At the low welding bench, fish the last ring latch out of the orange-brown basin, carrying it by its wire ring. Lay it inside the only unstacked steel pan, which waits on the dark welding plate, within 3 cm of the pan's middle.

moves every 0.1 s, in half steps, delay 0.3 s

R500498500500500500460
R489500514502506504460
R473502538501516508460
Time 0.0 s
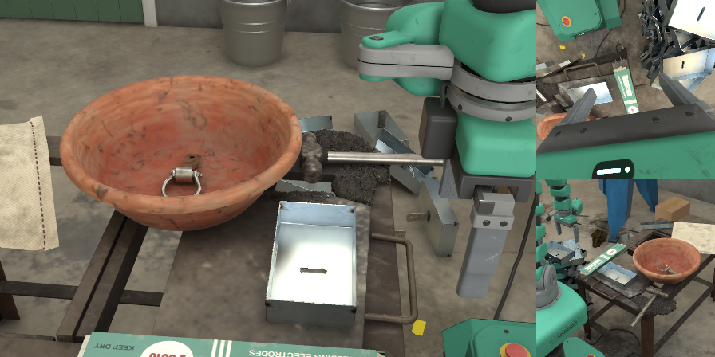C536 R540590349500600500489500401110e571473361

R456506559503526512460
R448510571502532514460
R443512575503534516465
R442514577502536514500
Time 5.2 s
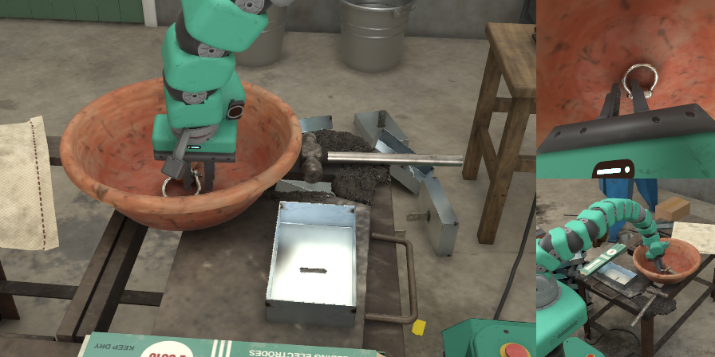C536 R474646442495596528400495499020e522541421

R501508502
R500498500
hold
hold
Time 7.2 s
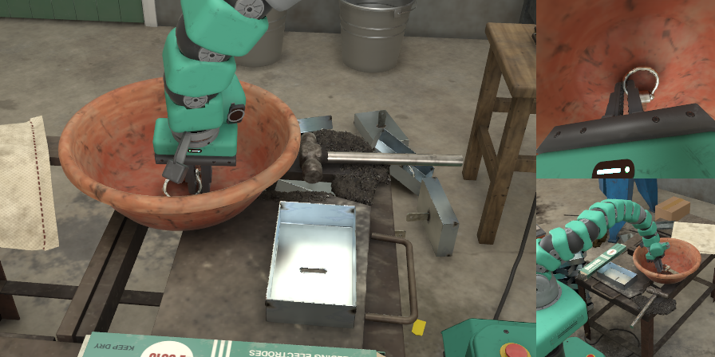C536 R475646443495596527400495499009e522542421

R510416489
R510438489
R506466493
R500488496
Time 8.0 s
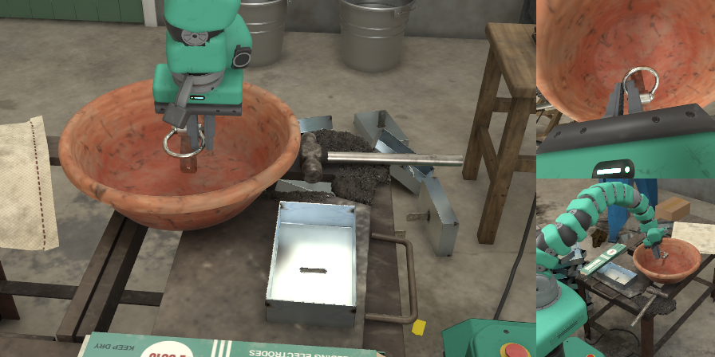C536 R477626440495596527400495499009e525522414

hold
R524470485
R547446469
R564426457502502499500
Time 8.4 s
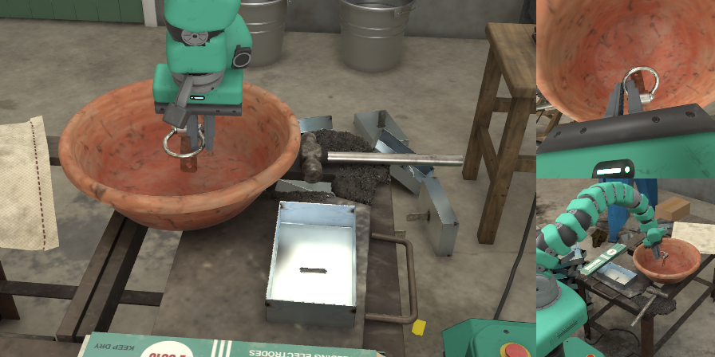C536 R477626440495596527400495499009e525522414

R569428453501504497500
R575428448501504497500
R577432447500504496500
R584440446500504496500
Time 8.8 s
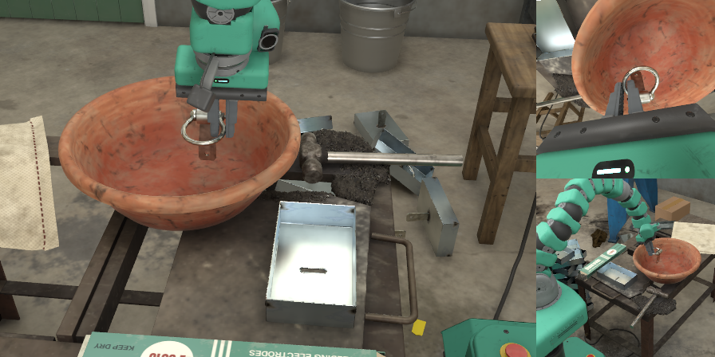C536 R485617435494596527400494499009e531511405

R586454443500504496500
R586488441500504496500
R580524443500504496500
R567560453500504496500
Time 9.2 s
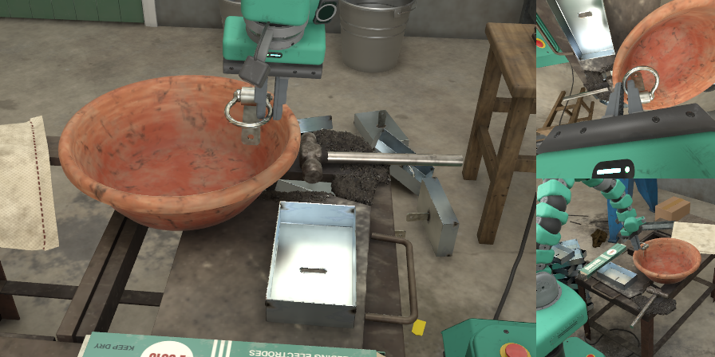C536 R503603423495596527400494502009e542496389

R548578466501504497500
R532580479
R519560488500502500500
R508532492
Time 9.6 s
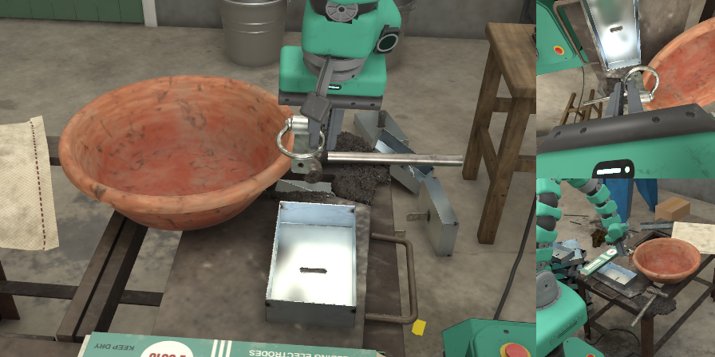C536 R517608413497596527400495504009e549495377

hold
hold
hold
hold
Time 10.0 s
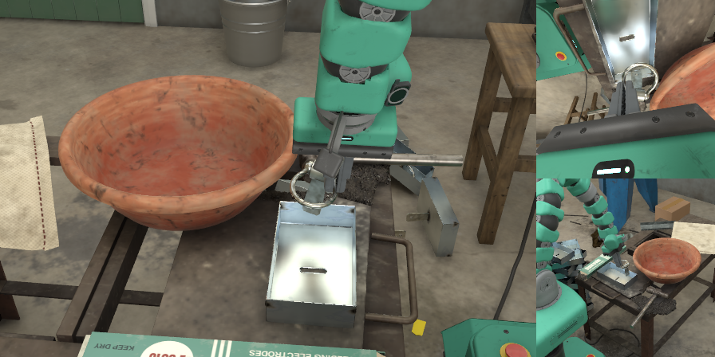C536 R521621410498596528400497506003e545505374

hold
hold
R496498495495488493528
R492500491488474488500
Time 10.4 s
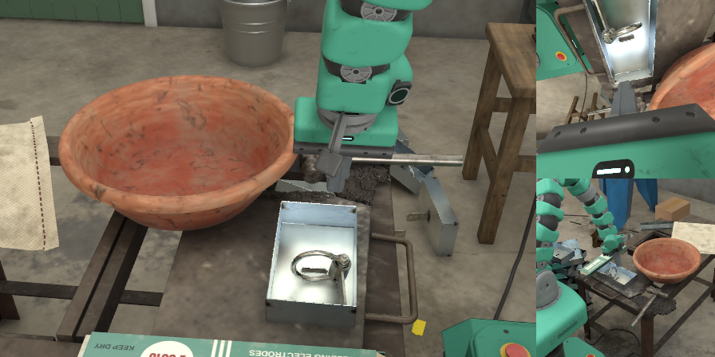C536 R521621410498596528400496506000e545505374

R488502488485468485500
R488500488485468485500
R489500490487468484500
R492502491486468482500
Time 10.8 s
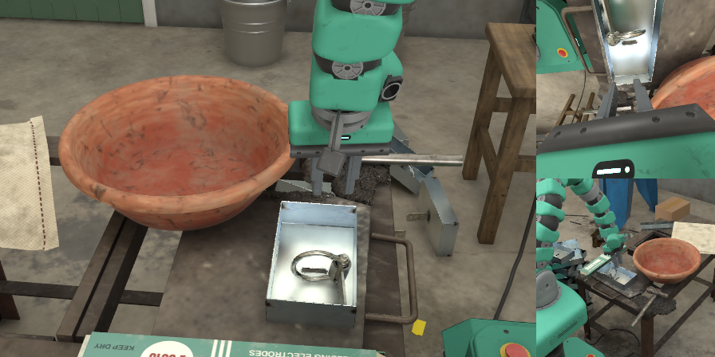C536 R520622408501597523400502494028e544504377

R491502489484470483500
R489502490485470485500
R493504490485470485500
R492502491485468485500
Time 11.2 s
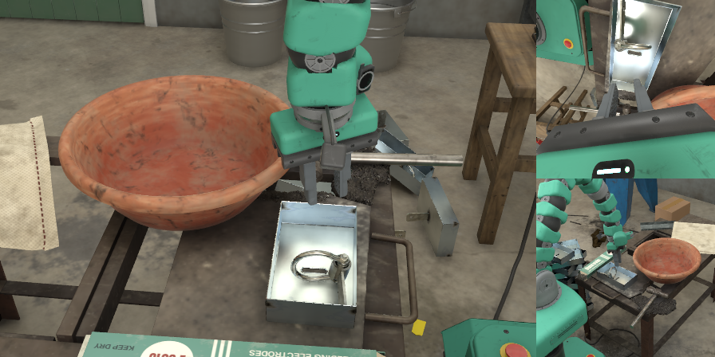C536 R518622406509599514405513470028e539504385

R491500489485468485500
R493502490485468485500
R494504492487470484500
R490504491487470484500
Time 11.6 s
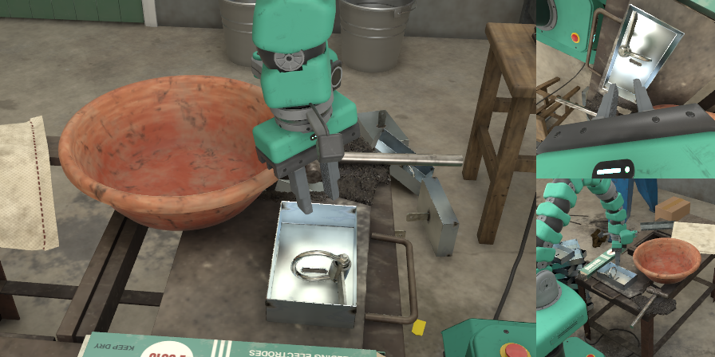C536 R516623404518598507417519448028e533506392

R492504491485470485500
R492504491485470485500
R494504492487468484500
R495504493487468484500
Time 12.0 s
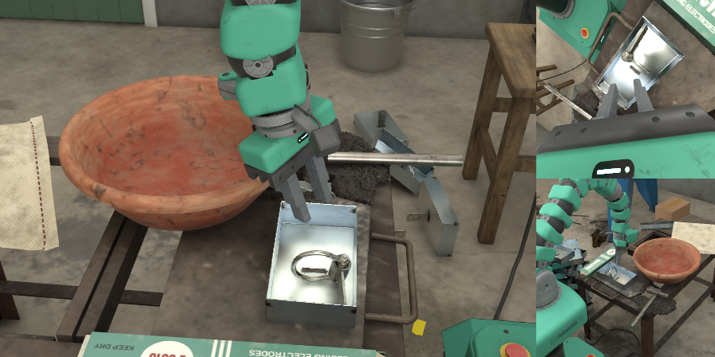C536 R514624402529596503433522429028e528510396

R492502492485470485500
R495506493484470483500
R491506493485468485500
R493504494487468484500
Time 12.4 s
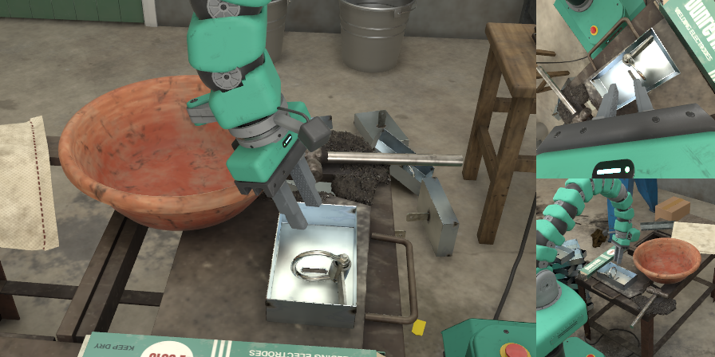C536 R512625400540592501454521414028e523515398

R492504492487470484500
R495506493487470484500
R493504494485470485500
R496506495487472484500
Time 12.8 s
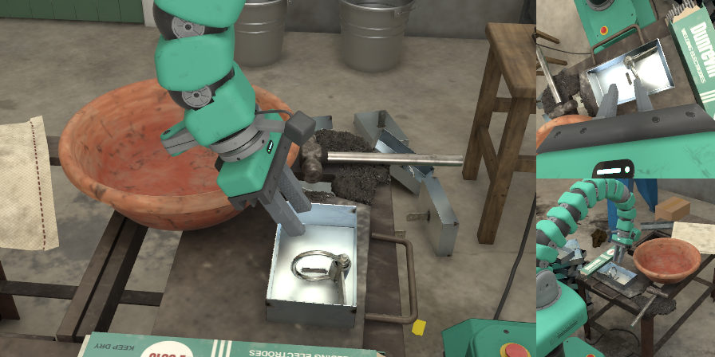C536 R510627399550586502478515404028e517523397

R497504497492482491500
hold
hold
R502498499500500500500
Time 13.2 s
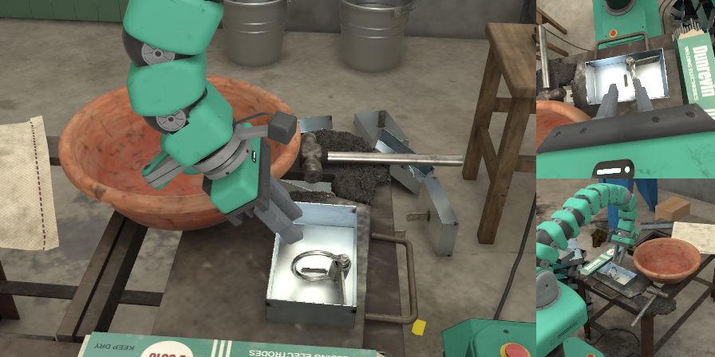C536 R509628398559581505500507400028e513532396

hold
R502508490508498503500
R503520481517498504500
R510528478519498503500
R515532489515498504500
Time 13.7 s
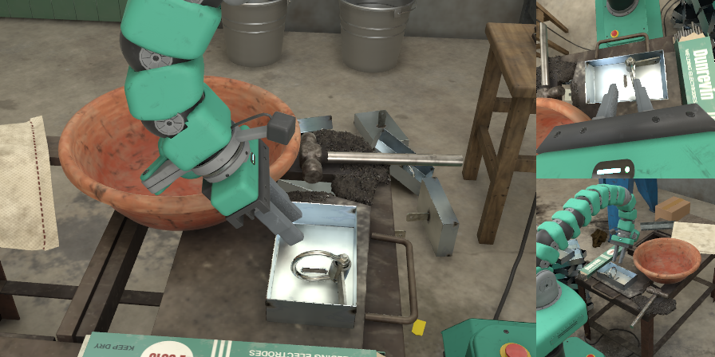C536 R509628398559580506501506400028e513533396

R521532498510498502500
R520528502
R514514503
R504502500
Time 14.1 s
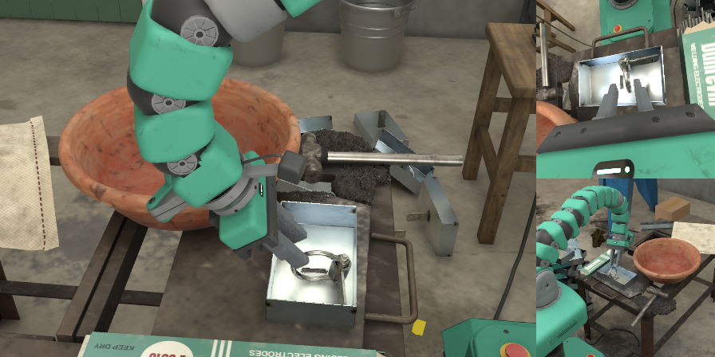C536 R511635394557581516502518402028e513536388

hold
hold
R500496500501500502472
hold
hold
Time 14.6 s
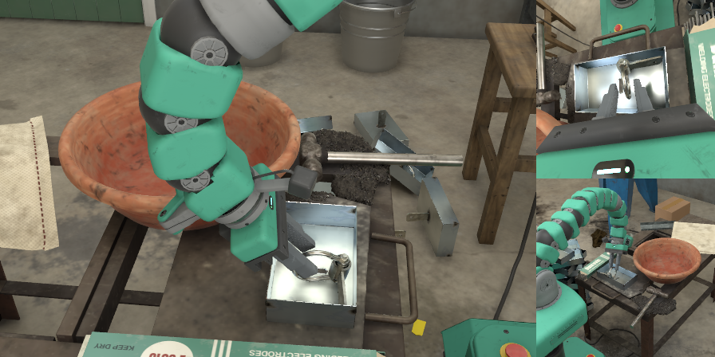C536 R513638394557580517502519402028e514539387

hold
hold
hold
hold
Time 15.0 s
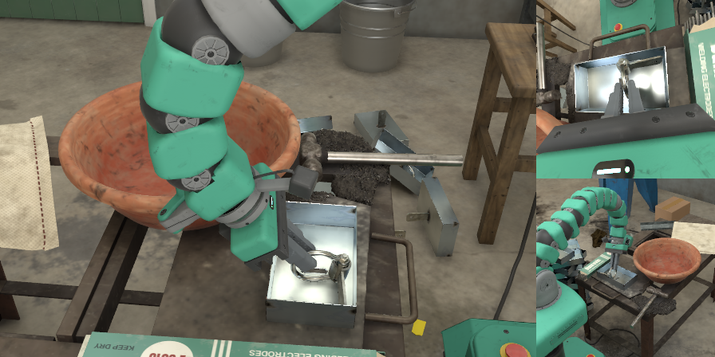C536 R513638395556581518502520402006e514538387

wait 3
R500496500499500503500
R497484503498500512500
R493470505497498523500
R494462507498498529500
R491462508498498536500
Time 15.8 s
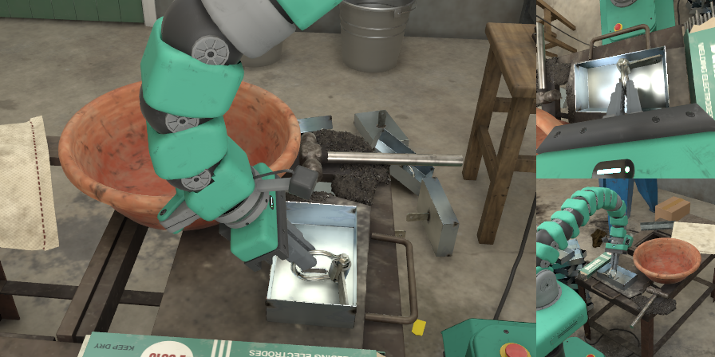C536 R513638394556581517502520402006e514538387

R488464512499498538500
R490466513499496538500
R495468513499496538500
R497466514499498538500
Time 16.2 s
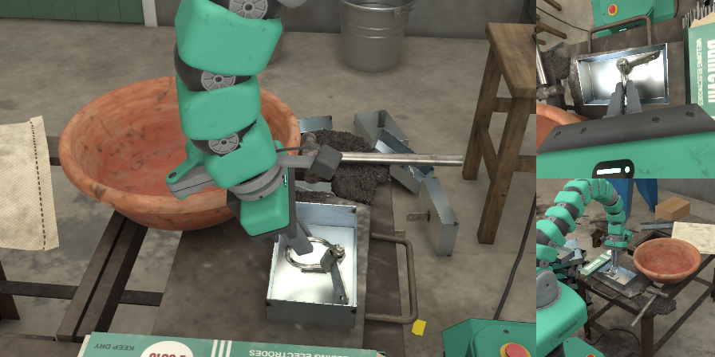C536 R511633396538591516499518402006e521523386

R502466514498498536500
R505466515499498538500
R507468517499496538500
R511470519499496538500
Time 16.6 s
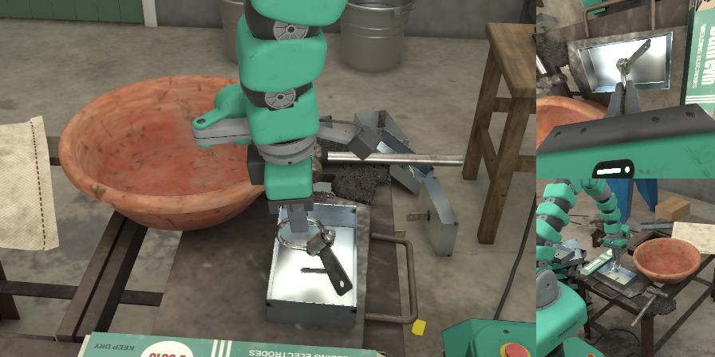C536 R510627399510598516496516401006e532509384

R512474523498498536500
R516478526498498536500
R515484530498498531500
R511486535499498527500
